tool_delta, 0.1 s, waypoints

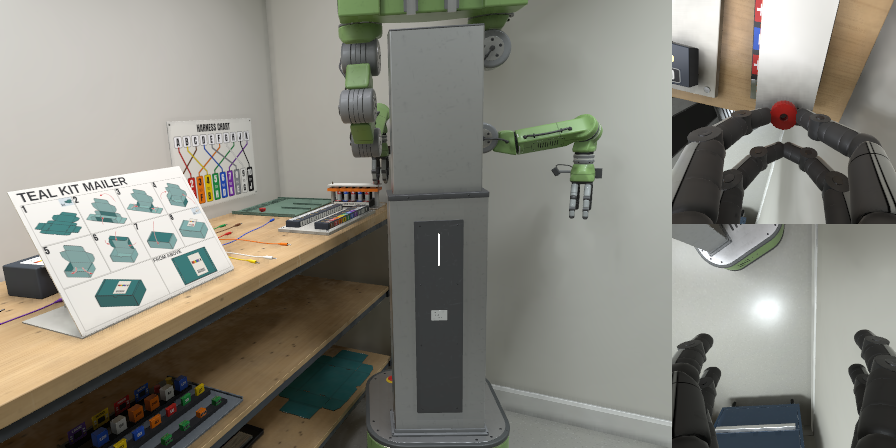R 761 334 1509, 0 100 0, 51 0 86, 126, tips 18 -74 147, 18 74 147, -18 74 147, -18 -74 147. L 167 260 1916, 1 100 0, 27 0 96, 18, tips 19 16 146, 18 -18 146, -18 -5 145, -18 5 145. Base. Camera 370, -1 22 98, 100 5 0

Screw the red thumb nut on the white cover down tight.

R500500500 L500499500500500510486t499470483i501542473m500537471r500462471 B500500500
